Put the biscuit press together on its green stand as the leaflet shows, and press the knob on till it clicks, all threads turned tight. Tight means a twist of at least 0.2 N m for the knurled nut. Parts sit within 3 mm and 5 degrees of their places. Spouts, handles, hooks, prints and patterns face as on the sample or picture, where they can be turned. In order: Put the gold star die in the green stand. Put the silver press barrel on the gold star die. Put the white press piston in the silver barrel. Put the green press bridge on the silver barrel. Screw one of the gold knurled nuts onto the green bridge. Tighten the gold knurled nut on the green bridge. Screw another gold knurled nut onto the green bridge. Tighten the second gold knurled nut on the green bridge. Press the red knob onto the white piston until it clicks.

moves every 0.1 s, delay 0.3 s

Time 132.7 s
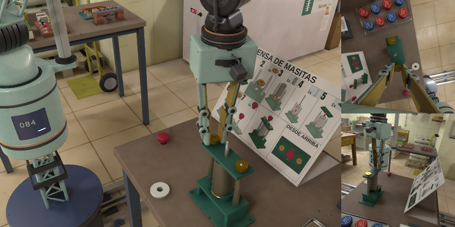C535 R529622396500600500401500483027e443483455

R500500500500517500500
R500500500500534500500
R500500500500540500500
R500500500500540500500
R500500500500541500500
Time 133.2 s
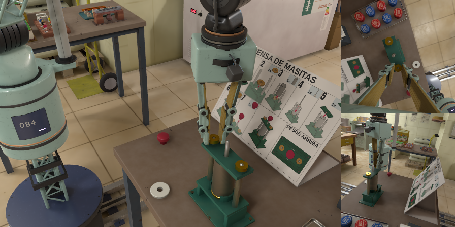C535 R529622396500600500400500509027e443483455

R500500500500540500500
R500500500500540500500
R500500500500540500500
R500500500500540500500
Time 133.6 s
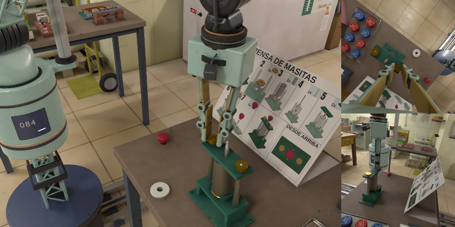C535 R529622396500600500424500565027e443483455

R500500500500540500500
R500500500500540500500
R500500500500540500500
R500500500500540500500
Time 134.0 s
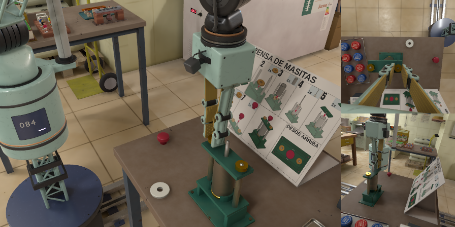C535 R529622396500600500476500597027e442483455

R500500500500540500500
R500500500500541500500
R500500500500540500500
R500500500500540500500
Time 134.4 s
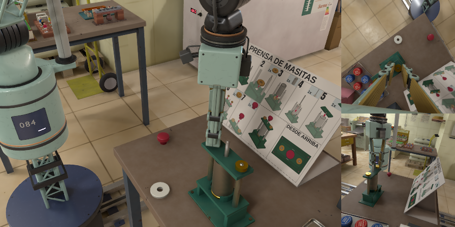C535 R529622396500600500537500593027e442482455

R500500500500540500500
R500500500500540500500
R500500500500540500500
R500500500500540500500
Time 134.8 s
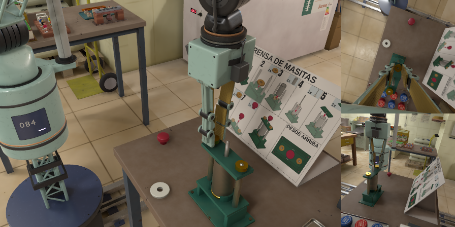C535 R529622396500600500584500554027e442482455

R500500500500540500500
R500500500500540500500
R500500500500541500500
R500500500500540500500
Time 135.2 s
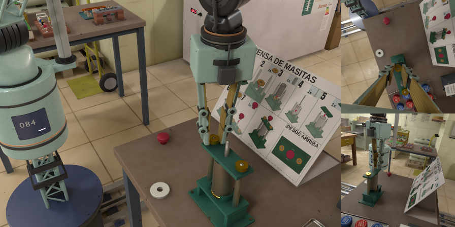C535 R529622396500600500600500495027e442482455

R500500500500540500500
R500500500500540500500
R500500500500540500500
R500500500500540500500
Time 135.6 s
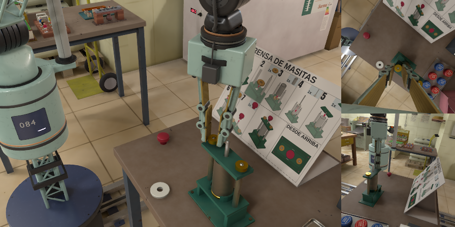C535 R529622396500600500578500437027e442482455

R500500500500540500500
R500500500500541500500
R500500500500540500500
R500500500500540500500
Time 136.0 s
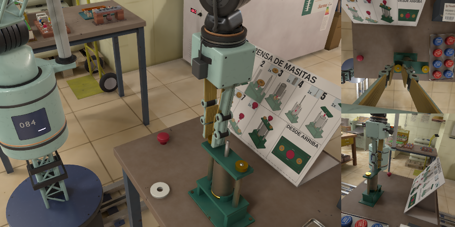C535 R529622396500600500527500404027e443482456

R500500500500538500510
R500500500500523500509
hold
hold
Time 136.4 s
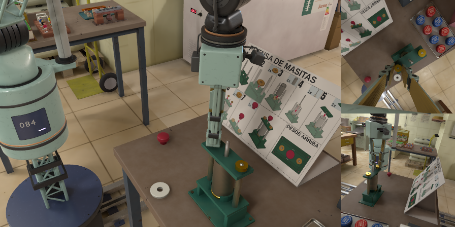C535 R529622396500600500467500405027e443483455

hold
R500500500500500500500
hold
hold
R500500500500483500500
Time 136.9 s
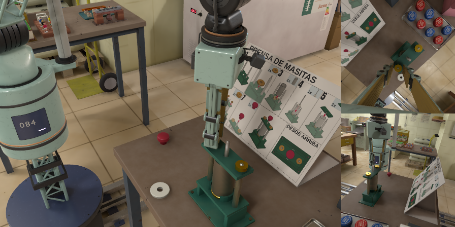C535 R529622396500600500461500408036e443483455

R500500500500466500500
R500500500500460500500
R500500500500460500500
R500500500500460500500
R500500500500460500500
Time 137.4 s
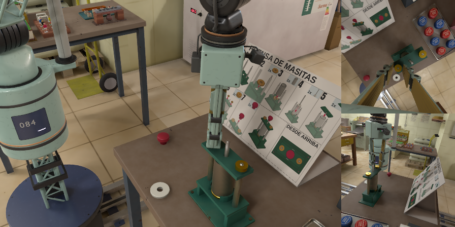C535 R529622396500600500501500400036e443482456

R500500500500460500500
R500500500500460500500
R500500500500461500500
R500500500500461500500
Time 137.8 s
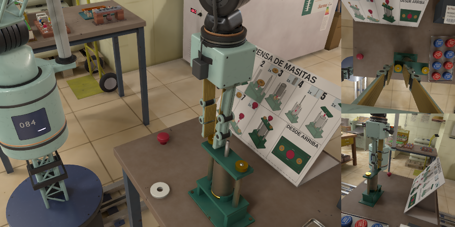C535 R529622396500600500559500419036e442482456

R500500500500460500500
R500500500500460500500
R500500500500461500500
R500500500500461501500
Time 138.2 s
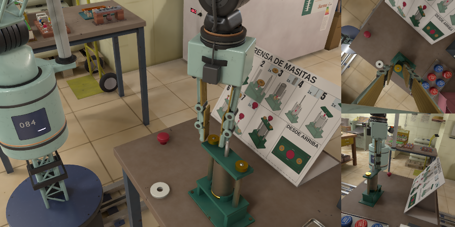C535 R529622396500600500595500468036e442482455

R500500500500460501500
R500500500500460500500
R500500500500461500500
R500500500500460500500
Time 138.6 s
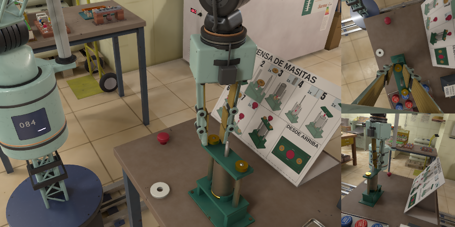C535 R529622396500600500596500528036e443483455

R501500500500460500500
R500500500500461500500
R500500500500461500500
R500500500500461500500
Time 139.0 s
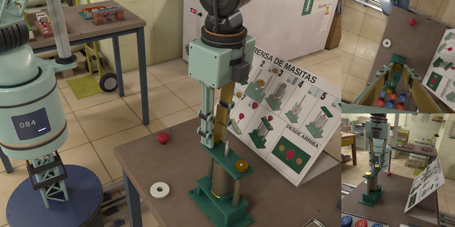C535 R529622396500600500562500578036e443483455

R500500500500460500500
R500500500500460500500
R500500500500460500500
R500500500500460500500
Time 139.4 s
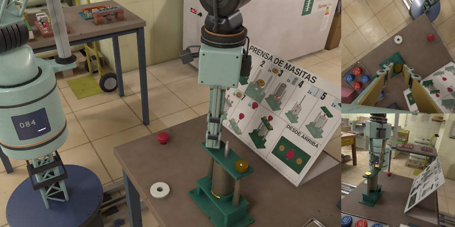C535 R529622396500600500506500600036e443483455

R500500500500461500500
R500500500500461500500
R500500500500460500500
R500500500500460500500
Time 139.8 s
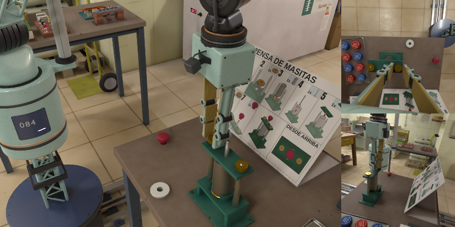C535 R529622396500600500447500585036e443483455

R500500500500460500500
R500499500500461500500
R500500500500461500500
R500500500500463500483
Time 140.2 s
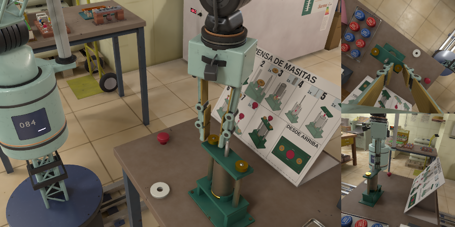C535 R529622396500600500408500539036e443483455

R500500500500476500500
R500500500500490500500
hold
hold
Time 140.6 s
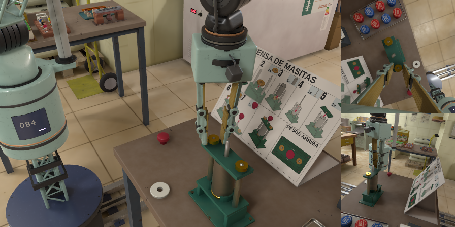C535 R529622396500600500401500489027e443483455

hold
hold
R500500500500517500500
R500500500500534500500
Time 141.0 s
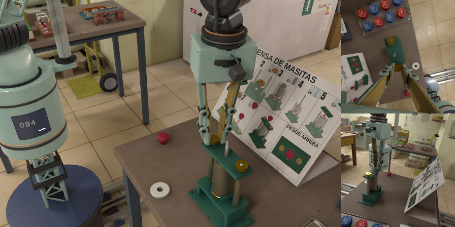C535 R529622396500600500401500487025e443483455

R500500500500540500500
R500500500500540500500
R500500500500540500500
R500500500500540500500
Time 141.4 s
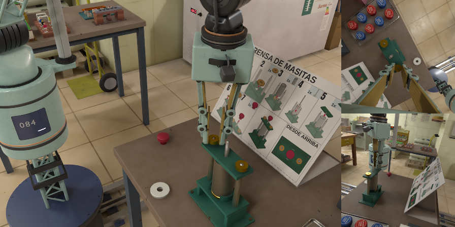C535 R529622396500600500406500535025e443483455

R500500500500539500500
R500500500500539500500
R500500500500540500500
R500500500500540500500
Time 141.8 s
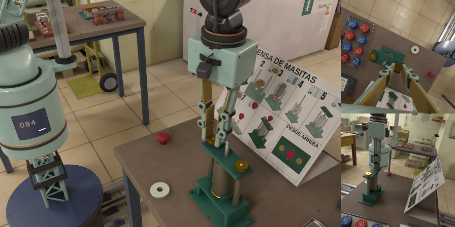C535 R529622396500600500437500578025e443483455

R500500500500540500500
R500500500500540500500
R500500500500540500500
R500500500500540500500
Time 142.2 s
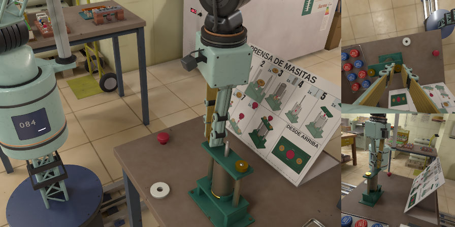C535 R529622396500600500494500600025e443483455

R500500500500540500500
R500500500500540500500
R500500500500540500500
R500500500500539500500
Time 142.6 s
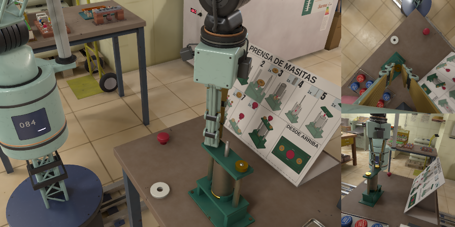C535 R529622396500600500553500585025e442482455

R500500500500539500500
R500500500500540500500
R500500500500540500500
R500500500500540500500
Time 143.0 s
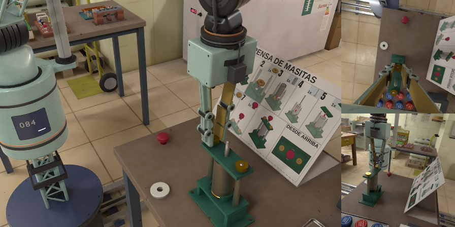C535 R529622396500600500592500539025e442482455

R500500500500540500500
R500500500500540500500
R500500500500540500500
R500500500500540500500
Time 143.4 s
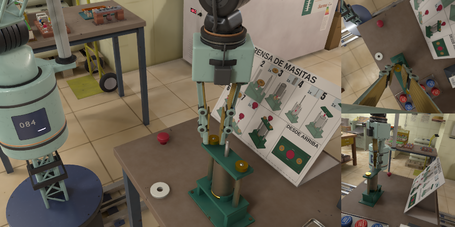C535 R529622396500600500598500478025e442482455

R500500500500540500500
R500500500500540500500
R500500500500540500500
R500500500500540500500
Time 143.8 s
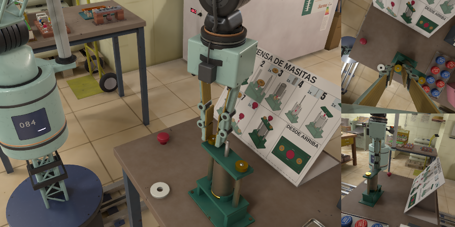C535 R529622396500600500567500426025e443482455

R500500500500540500500
R500500500500539500500
R500500500500540500500
R500500500500537500510
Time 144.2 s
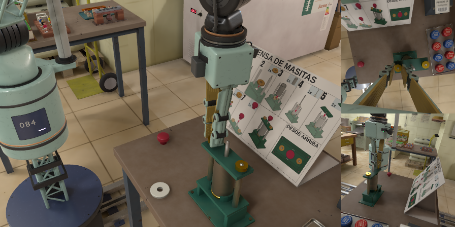C535 R529622396500600500511500401025e443483455

R500500500500523500500
hold
hold
hold
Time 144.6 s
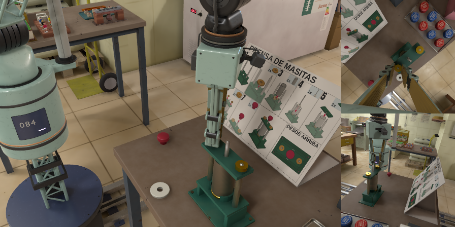C535 R529622396500600500462500408032e443483455

hold
R500500500500483500500
R500500500500466500500
R500500500500460500500
R500500500500460500500
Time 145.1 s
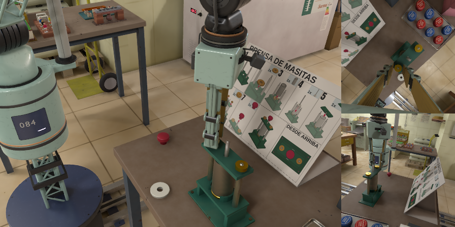C535 R529622396500600500464500407036e443483455

R500500500500460500500
R500500500500460500500
R500500500500460500500
R500500500500461500500
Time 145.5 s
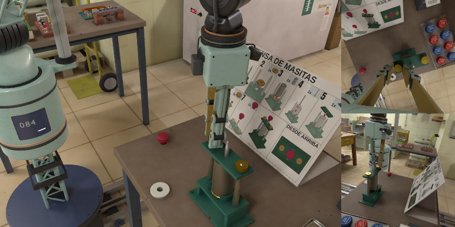C535 R529622396500600500524500403036e443482455

R500500500500461500500
R500500500500460500500
R500500500500460500500
R500500500500461500500
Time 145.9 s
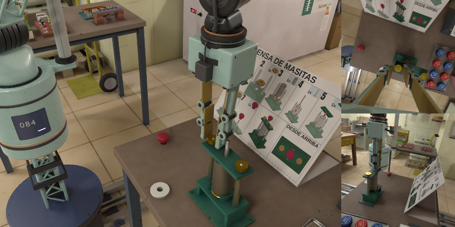C535 R529622396500600500576500434036e442482456

R500500500500461500500
R500500500500460500500
R500500500500460500500
R500500500500461500500
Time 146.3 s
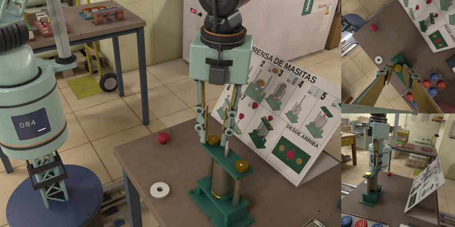C535 R529622396500600500599500490036e442482455

R500500500500461501500
R500500500500460501500
R500500500500460500500
R500500500500461500500
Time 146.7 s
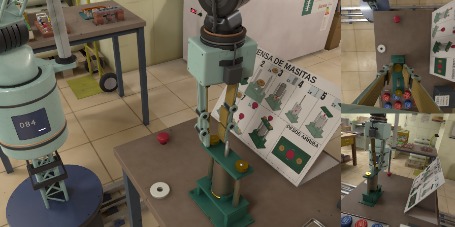C535 R529622396500600500587500549036e443483455

R500500500500461500500
R500500500500460500500
R500499500500460500500
R500499500500461500500
